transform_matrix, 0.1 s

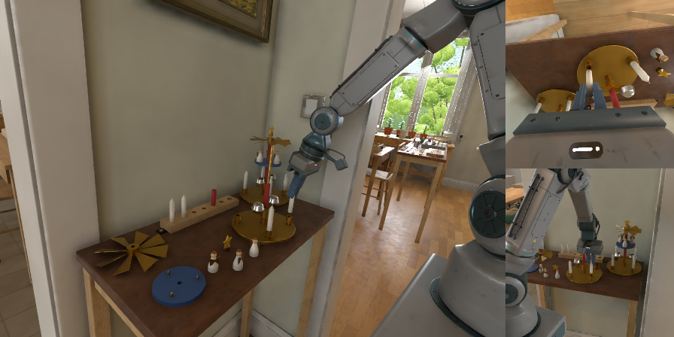R 508 -65 115, 27 5 -96, -17 99 1, 12. Base. Camera 103 500 369, 69 -67 -27, -67 -73 9
matrix: -0.947 -0.167 0.273 0.508 -0.158 0.986 0.054 -0.065 -0.278 0.008 -0.960 0.115; gripper: 0.012
base: 0.000 0.000 0.000

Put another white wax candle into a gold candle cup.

matrix: -0.947 -0.165 0.275 0.508 -0.157 0.986 0.051 -0.065 -0.280 0.005 -0.960 0.111; gripper: 0.000
